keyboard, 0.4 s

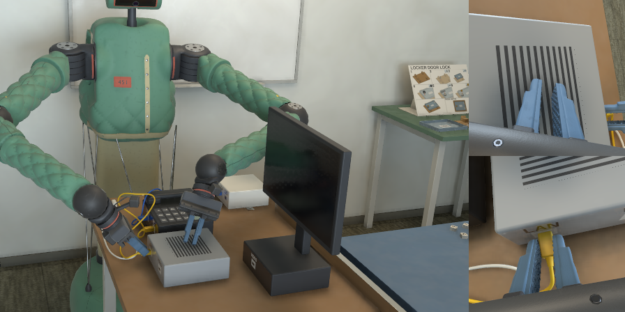R -210 785 1504, 62 75 24, 36 0 -93, 15. L -80 745 1498, -22 77 -60, -96 -29 -2, 13. Base. Camera 828, 2 32 95, 100 -5 0

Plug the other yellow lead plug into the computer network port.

R> a2 s1 z17
